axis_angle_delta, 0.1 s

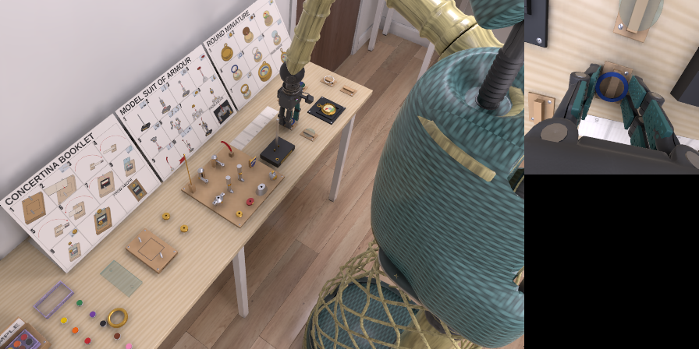R 700 -232 31, 0 0 -100, -12 99 0, 41. Camera -71 739 1324, 41 -44 -80, -73 -68 0

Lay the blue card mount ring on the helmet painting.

position: -1.0 -2.1 2.0; gripper: 3.8
